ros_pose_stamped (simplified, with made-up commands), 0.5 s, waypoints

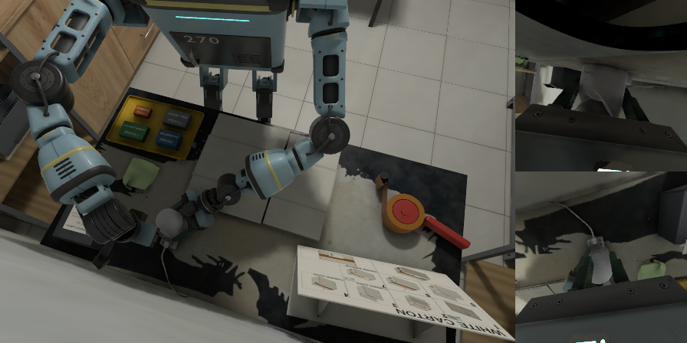R 608 -144 891, -7 1 -100, -21 -98 0, 30. L 554 -115 787, 47 -78 -41, 86 51 1, 70. Base. Camera 760 174 1727, -39 -6 -92, -10 100 -2
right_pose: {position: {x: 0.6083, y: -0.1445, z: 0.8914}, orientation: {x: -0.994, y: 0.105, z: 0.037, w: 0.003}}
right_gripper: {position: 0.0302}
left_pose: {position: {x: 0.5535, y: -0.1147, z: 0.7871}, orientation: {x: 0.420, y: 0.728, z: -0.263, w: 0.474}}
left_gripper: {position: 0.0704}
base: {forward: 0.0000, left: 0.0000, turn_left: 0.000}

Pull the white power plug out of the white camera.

right_pose: {position: {x: 0.6281, y: -0.1352, z: 0.8834}, orientation: {x: -0.986, y: 0.166, z: 0.034, w: 0.001}}
left_pose: {position: {x: 0.5538, y: -0.1145, z: 0.7861}, orientation: {x: 0.420, y: 0.729, z: -0.262, w: 0.473}}
left_gripper: {position: 0.0600}
base: {forward: 0.0000, left: -0.0001, turn_left: 0.000}
